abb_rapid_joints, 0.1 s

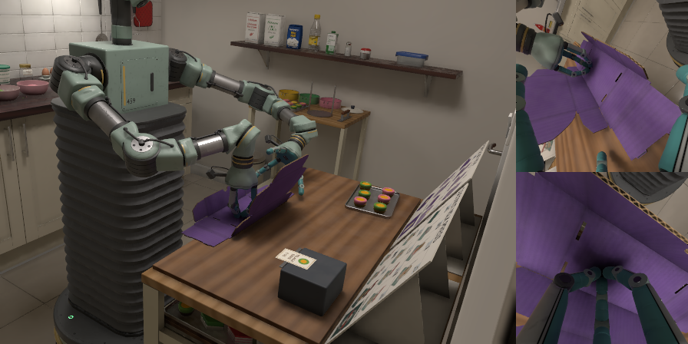R joints 64 11 -65 78 105 -127 14, 544 -39 850, 1 0 -100, 1 100 0, 5, tips 0 -10 147, 9 5 147, -10 5 147. L joints 64 47 -77 75 156 -73 -5, 538 162 901, -2 -87 -50, -87 26 -42, 142, tips 0 105 130, 92 -53 132, -91 -53 132. Torso joints 366. Base. Camera 1183 -1055 1454, -47 81 -37, 85 53 8
T_ROB_R: MoveAbsJ [64.4,11.2,-65.4,78.3,105.4,-126.9,13.8], vmax, fine, tool0;
T_ROB_R: g_MoveTo 5.2;
T_ROB_R: Set_thumb [0.0,-10.3,146.8];
T_ROB_R: Set_index [9.1,5.0,146.7];
T_ROB_R: Set_middle [-9.6,5.4,146.6];
T_ROB_L: MoveAbsJ [63.9,47.2,-76.6,75.2,156.2,-73.2,-4.8], vmax, fine, tool0;
T_ROB_L: g_MoveTo 142.1;
T_ROB_L: Set_thumb [0.0,105.4,130.0];
T_ROB_L: Set_index [92.5,-53.1,131.5];
T_ROB_L: Set_middle [-91.5,-53.1,131.5];
Set_torso [366.0];
Set_base [0.0,0.0,0.0];

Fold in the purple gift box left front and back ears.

T_ROB_R: MoveAbsJ [63.1,11.0,-65.2,77.5,103.7,-125.9,12.7], vmax, fine, tool0;
T_ROB_R: g_MoveTo 7.6;
T_ROB_R: Set_thumb [0.0,-11.7,148.0];
T_ROB_R: Set_index [10.1,7.0,147.7];
T_ROB_R: Set_middle [-9.6,6.4,147.6];
T_ROB_L: MoveAbsJ [64.0,47.0,-76.6,74.9,156.4,-73.4,-4.8], vmax, fine, tool0;
T_ROB_L: Set_thumb [0.0,108.7,127.3];
T_ROB_L: Set_index [96.1,-55.3,128.4];
T_ROB_L: Set_middle [-95.2,-55.5,128.2];
Set_base [0.0,0.1,0.0];
